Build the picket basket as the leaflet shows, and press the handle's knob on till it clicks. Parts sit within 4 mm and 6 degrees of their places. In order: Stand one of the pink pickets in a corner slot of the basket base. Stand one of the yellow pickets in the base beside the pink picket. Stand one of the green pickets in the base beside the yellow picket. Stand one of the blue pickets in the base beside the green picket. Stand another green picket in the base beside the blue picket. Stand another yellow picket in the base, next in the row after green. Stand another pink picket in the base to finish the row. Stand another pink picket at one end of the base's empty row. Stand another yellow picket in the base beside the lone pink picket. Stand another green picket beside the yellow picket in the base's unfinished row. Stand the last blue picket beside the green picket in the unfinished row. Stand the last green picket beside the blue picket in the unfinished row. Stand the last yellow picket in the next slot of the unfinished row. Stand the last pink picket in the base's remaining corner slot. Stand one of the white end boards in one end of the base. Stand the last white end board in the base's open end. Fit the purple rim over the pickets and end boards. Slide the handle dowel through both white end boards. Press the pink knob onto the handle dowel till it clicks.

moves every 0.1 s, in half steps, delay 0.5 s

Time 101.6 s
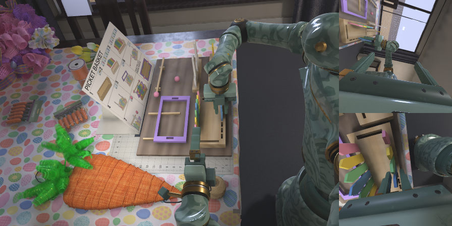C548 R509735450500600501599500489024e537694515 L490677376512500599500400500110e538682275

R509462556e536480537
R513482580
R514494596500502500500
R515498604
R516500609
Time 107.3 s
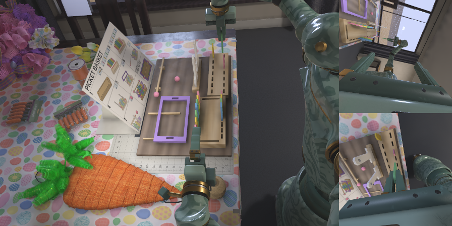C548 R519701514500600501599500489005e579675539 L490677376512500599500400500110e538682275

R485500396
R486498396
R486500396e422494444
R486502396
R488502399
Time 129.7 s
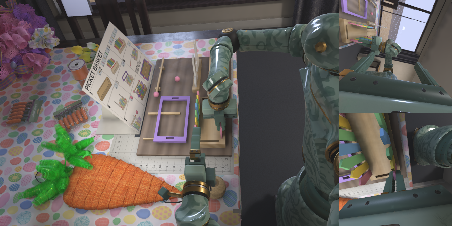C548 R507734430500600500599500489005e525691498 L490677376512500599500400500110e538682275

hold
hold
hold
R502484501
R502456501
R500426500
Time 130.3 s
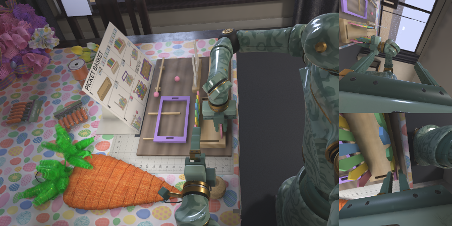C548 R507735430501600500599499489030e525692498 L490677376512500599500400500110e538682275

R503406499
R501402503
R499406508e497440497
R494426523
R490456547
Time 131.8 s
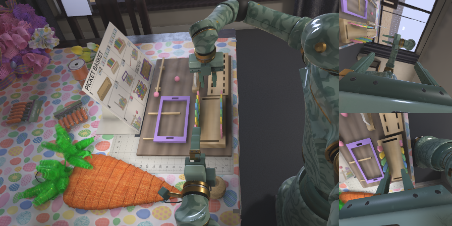C548 R500704459500600500599500489030e536669515 L490677376512500599500400500110e538682275

R477500600
R478500596
R482508578502502501500
R488522549
R494524523
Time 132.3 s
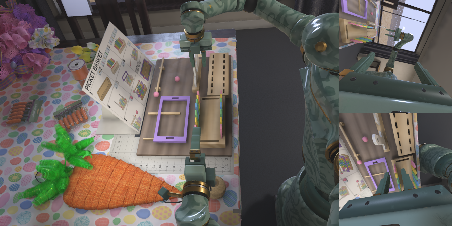C548 R493703487500600500599500489030e549668526 L490677376512500599500400500110e538682275

hold
R501500503500500500500
R500498500
hold
R501512498
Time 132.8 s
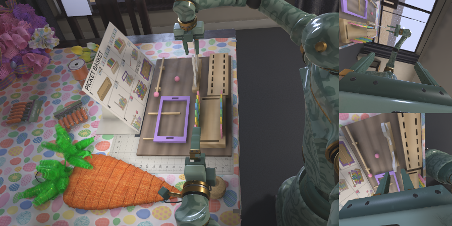C548 R488707507500600500599500488030e554668530 L490677376512500599500400500110e538682275

R503536499
R502554501
R502560501
R502556501
R502550501
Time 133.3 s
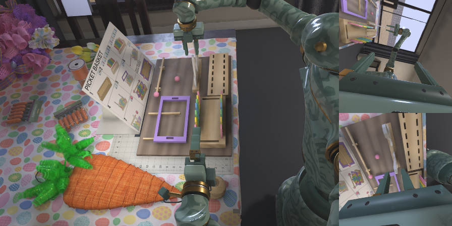C548 R488708508500600500599500488030e554668530 L490677376512500599500400500110e538682275

R501536498
R501516498
hold
hold
R502498501500500500470
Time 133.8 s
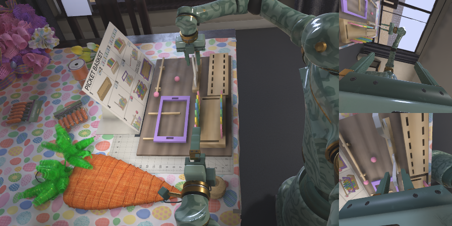C548 R488722508500600500599500488030e556675531 L490677376512500599500400500110e538682275

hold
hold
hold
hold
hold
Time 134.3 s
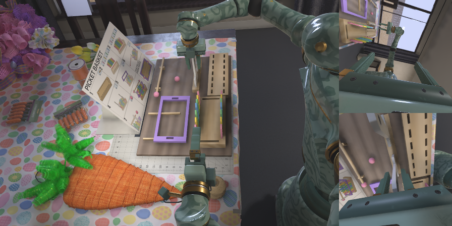C548 R488726508500600500599500488028e556677531 L490677376512500599500400500110e538682275

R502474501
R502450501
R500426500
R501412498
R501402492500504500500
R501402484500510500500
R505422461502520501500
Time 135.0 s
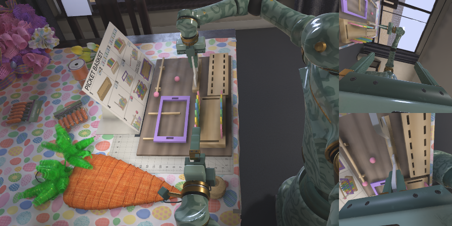C548 R488722508500600500599500488008e556676531 L490677377512500599500400500110e538682275

R507448435502532501500
R508472412500546500500
R509490398498554499500
R510500394498556499500
R511500392500556500500
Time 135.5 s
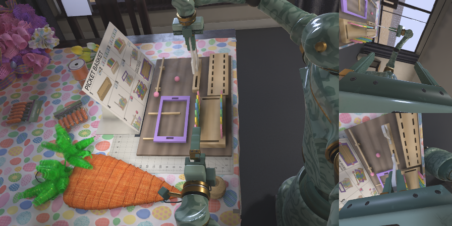C548 R488698505500600500598500482008e554665529 L490677376512500599500400500110e538682275

R511500392500556500500e453502459
R509500391500556500500e451500452
R509500393497556501500e450504447
R509500391499558502500e449502438
R511498392500558500500e451498433
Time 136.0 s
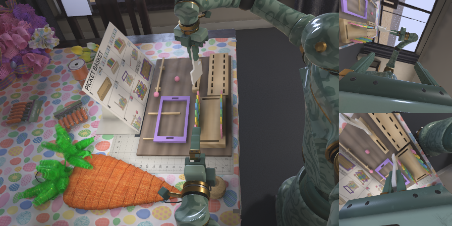C548 R490693480500600500580500440008e545663522 L490677376512500599500400500110e538682275

R511500392498558499500e455496428
R510506396497556501500e459502427
R509514404499552502500e463512428
R508536427500542500500e472528446
R505558453500528500500
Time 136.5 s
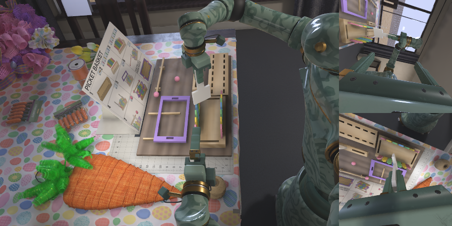C548 R493693450500600501538501408008e531663508 L490677377512500599500400500110e538682275

R504580482497514501500
R504590501497506501500
R503578509
R504554508
R503528503
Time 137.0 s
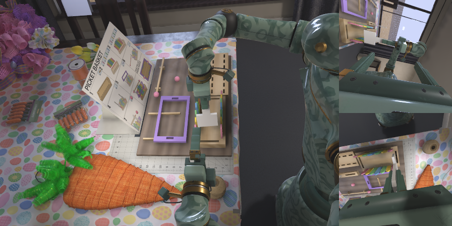C548 R495699425500600501494501400008e520665489 L490677376512500599500400500110e538682275

hold
hold
hold
R495500503
R491502503
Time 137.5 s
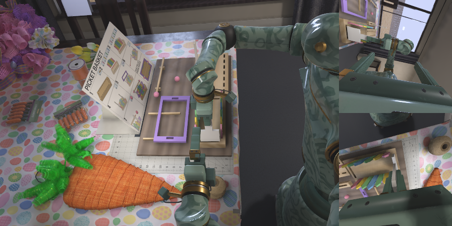C548 R496719425500600500489500401008e520680490 L490677376512500599500400500110e538682275

R495506503
R499510502
hold
hold
R500498500502500501500
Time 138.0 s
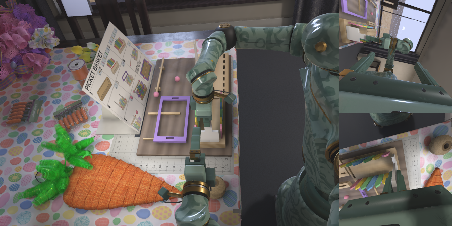C548 R495719425500600500489500401008e520681491 L490677376512500599500400500110e538682275

hold
R500500500502500501506
R502506501
R502512501
R502514501
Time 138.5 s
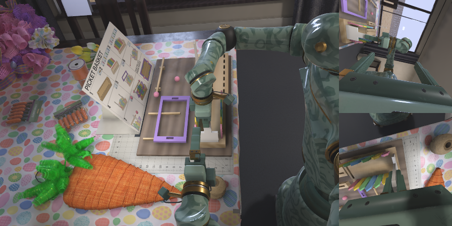C548 R494721426500600499489499401008e520682491 L490677376512500599500400500110e538682275

R500512500
R500508500
hold
hold
hold
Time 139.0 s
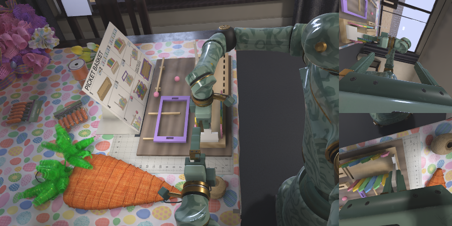C548 R494723425500600500489500401008e520683491 L490677376512500599500400500110e538682275

hold
R502502501500500500522
hold
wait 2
R500482500
R500454500
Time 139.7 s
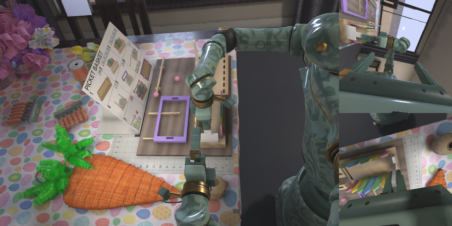C548 R494724425500600500489500401008e520683491 L490677376512500599500400500110e538682275

R501432503500498500500e497462497
R502420507500496500500
R501428523500492500500
R499452546500482500500
R499476565500472500500
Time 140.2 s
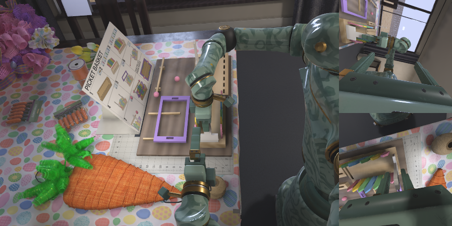C548 R494722426500600500489500401030e520683491 L490677376512500599500400500110e538682275

R498490580500466500500
R498496586500464500500
R498498588501464498500
R498498588501464498500
R498498588500464500500
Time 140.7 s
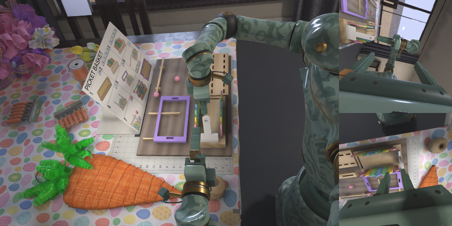C548 R494705433500600500500500400030e522671494 L490677376512500599500400500110e538682275

R498498588500462500500
R498498586502462501500
R498498586502464501500
R498498586500464500500
R498498588500462500500
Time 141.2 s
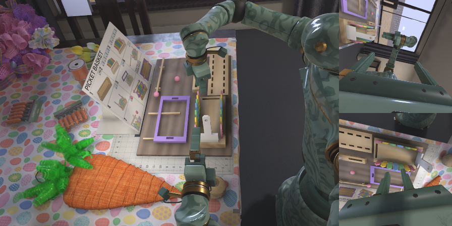C548 R493704456500600500533499406030e533667511 L490677376512500599500400500110e538682275

R498498588502462501500
R498496588503464499500
R498496586501464498500
R498498586500462500500
R498498586500462500500
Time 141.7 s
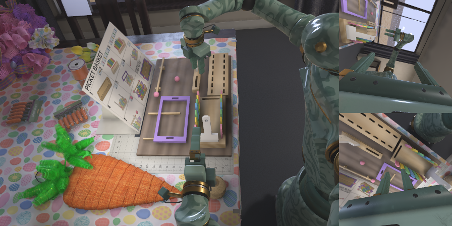C548 R492704480500600499564499423030e546664524 L490677376512500599500400500110e538682275

R498498586502464501500
R498498586502464501500
R498498586500462500500
R498500586500462500500
R499510571502470501500
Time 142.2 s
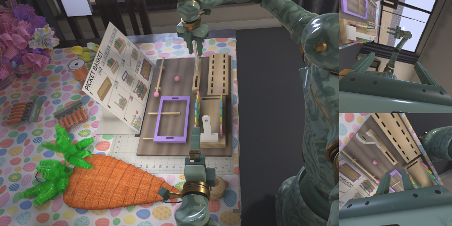C548 R492704504500600499587499450030e556663530 L490677376512500599500400500110e538682275

R499522546502480501500
R499522523500488500500
R499510508
R502500501502500501500
hold
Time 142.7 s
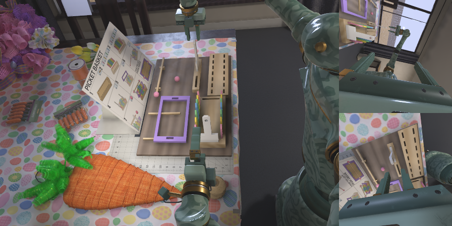C548 R491704528500600499598500482030e562662532 L490677376512500599500400500110e538682275

hold
R500524500
R502550501
R504562501
R503560499
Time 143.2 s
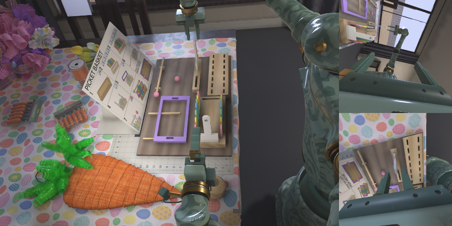C548 R491707533500600500599500489030e562663533 L490677376512500599500400500110e538682275

R503554497
R503544499
R502526501
R502508501
hold
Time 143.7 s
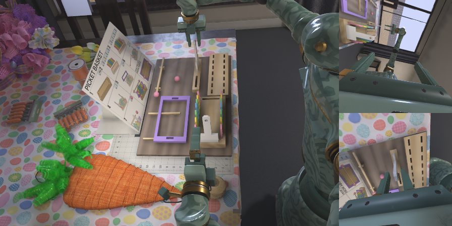C548 R491718533500600500599500489030e563667534 L490677377512500599500400500110e538682275

R503498499500500500470
hold
R500498500
hold
hold
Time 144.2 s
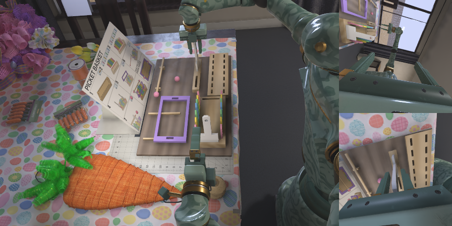C548 R491726533500600500599500489030e563671534 L490677376512500599500400500110e538682275

hold
R502476501
R502452501500502500500
R501440496500504500500
R504442489500508500500
R506456470500524500500
R510472453500542500500
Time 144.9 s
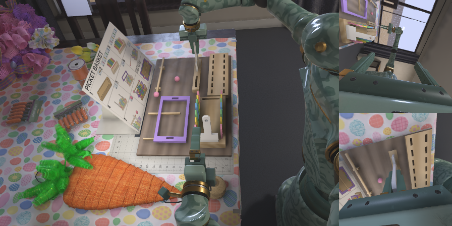C548 R491726533500600500599500489007e563671534 L490677376512500599500400500110e538682275

R513486441500552500500
R513494435500556500500
R514498433500558500500
R513498435500558500500
R515498436500558500500
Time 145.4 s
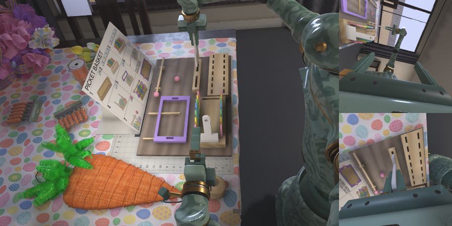C548 R492713530500600500598500480007e563666534 L490677376512500599500400500110e538682275

R516500434500560500500
R514500433499560502500
R514500433497558501500
R514500433498558499500
R514502433500560500500
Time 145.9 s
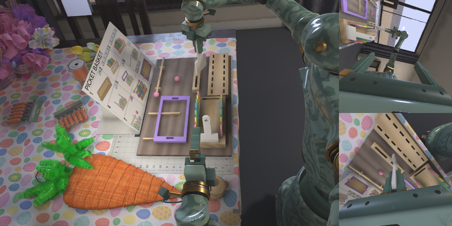C548 R495711512500600501574501433007e563667534 L490677376512500599500400500110e538682275

R512510432500556500500
R512520434500550500500
R506532449498534499500
R503538465497518501500
R501526484499508502500
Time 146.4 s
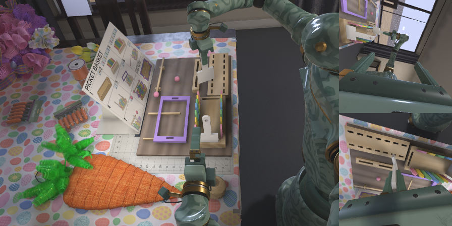C548 R499711494500600500528500404007e558669532 L490677376512500599500400500110e538682275

hold
hold
R502498501
R502498501500500500506
R500504500
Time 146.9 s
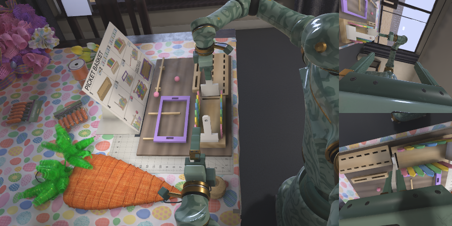C548 R501718479500600500490500400007e552675529 L490677376512500599500400500110e538682275

R500510500499502502500
R500514500
R502514501501500503500
R500518500
R500520500
R500514500
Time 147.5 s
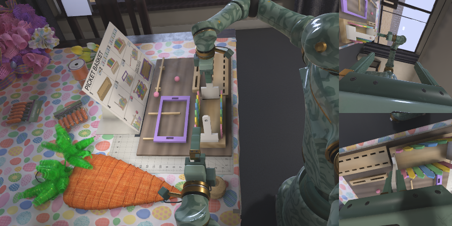C548 R501720478500600500489500401007e551675529 L490677376512500599500400500110e538682275

hold
hold
hold
R500498500500500500522
hold
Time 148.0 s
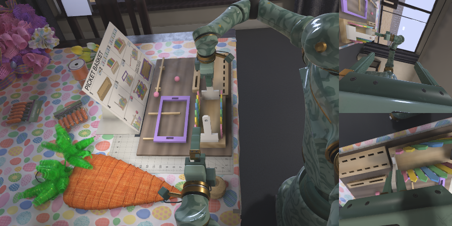C548 R501725478499600500488500401008e552678529 L490677376512500599500400500110e538682275

hold
hold
R502486501
R502462501
R500440500
R498430499499500502500
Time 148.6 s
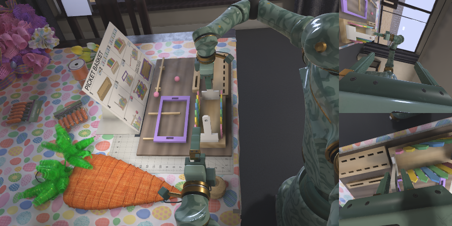C548 R501725478499600500488500401030e552678529 L490677376512500599500400500110e538682275

R491442503501500504508
R480468508502500507500
R465498511502500513500
R448524516502498520500
R438544521502498524500
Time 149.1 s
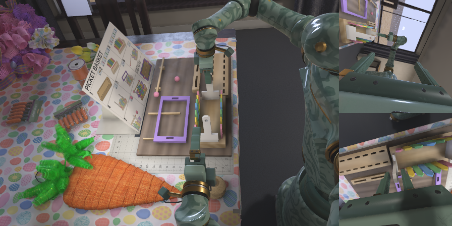C548 R501715478498600500489500401030e552675529 L490677376512500599500400500110e538682275

R431554523502498526500
R429562523502498526500
R435570518501500522500
R445574513501500515500
R454576510501500509500
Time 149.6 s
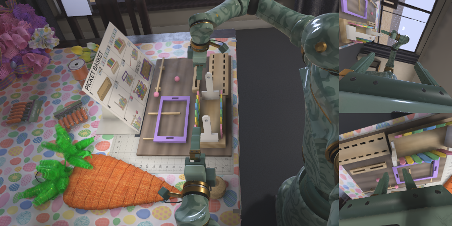C548 R491713482486599502489500401038e551672528 L490677376512500599500400500110e538682275

R465570505
R477552501
R489532502
R497514501
R500502500501500503500
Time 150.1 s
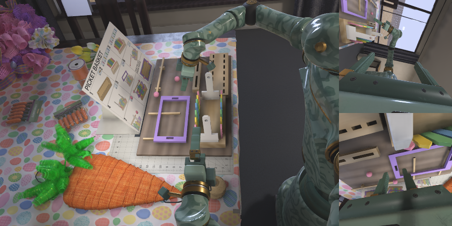C548 R474732487469595503490500401038e549683527 L490677376512500599500400500110e538682275

hold
hold
R499514502497500501500
R496528505
R496530505497500503500
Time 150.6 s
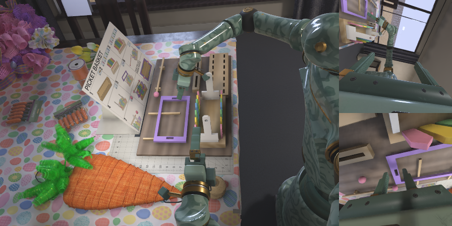C548 R469742487468595503490500401038e547689525 L490677376512500599500400500110e538682275

R497524503
R499514502
R500504500
hold
R500498500500500500462
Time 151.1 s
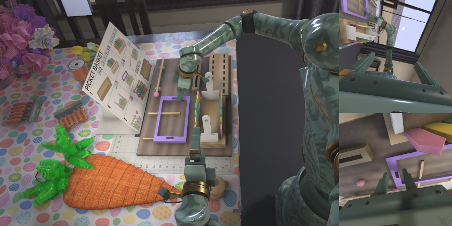C548 R468746488467594503490499401038e548691525 L490677376512500599500400500110e538682275

hold
hold
hold
hold
hold
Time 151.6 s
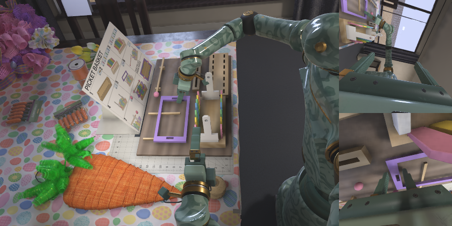C548 R468749488466594502490498401038e548693525 L490677376512500599500400500110e538682275

R502476501
R503452499
R505430497
R507414498
R509402499
R511398498
R516396497
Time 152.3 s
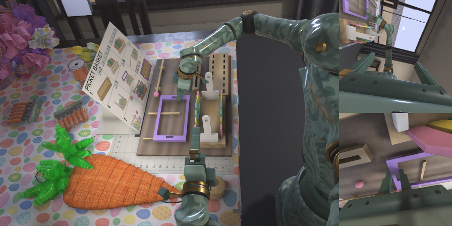C548 R468745489466594502490499401022e548692525 L490677376512500599500400500110e538682275

R525400494
R544414489
R565436484501500498500
R585462480
R597484476501502498500
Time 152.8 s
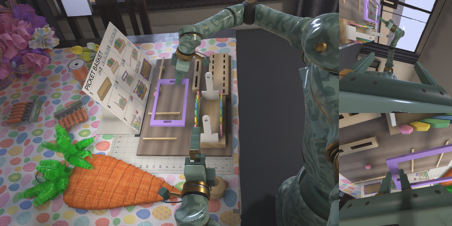C548 R470720488466594502490498401022e548682526 L490677376512500599500400500110e538682275

R599496476501502496500
R592500476
R570506481
R546510488501500498500
R523508495
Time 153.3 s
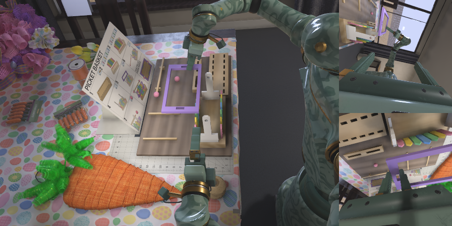C548 R487703484466594502490499401022e554672530 L490677376512500599500400500110e538682275

hold
hold
hold
R501510498499502497500
R501522498498502493500
